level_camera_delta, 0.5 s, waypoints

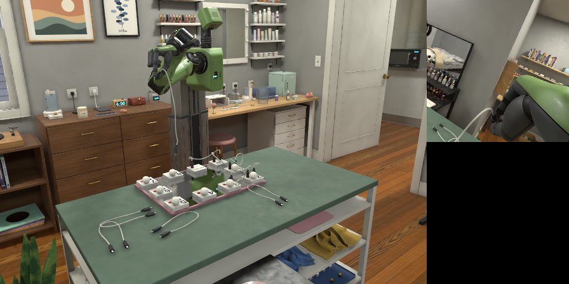R -207 121 1261, -16 87 -46, -66 -45 -61, 1, tips 13 34 124, 16 56 126, 6 44 66, -10 42 59. Base. Camera 1415, -1 29 96, 100 2 0

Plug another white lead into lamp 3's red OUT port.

R501501500500500500499t502508499i501493497m500501499r500501499 B500500500
